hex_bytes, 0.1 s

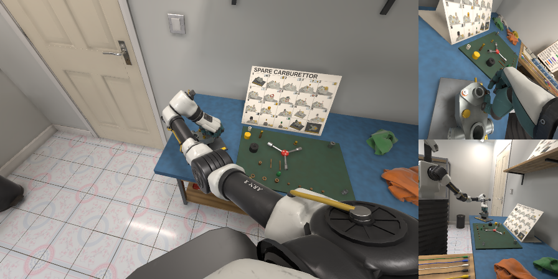R 17 597 532, 4 100 -1, 100 -5 -7, 6, tips 17 32 106, 18 62 108, 6 43 74, -9 41 66, -22 39 59. Base. Head -26 49. Camera 694, 0 76 65, 100 -1 0

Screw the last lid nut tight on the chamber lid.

8058058008038225CEF18800800800800800800800800800800800800800800800800800800800800
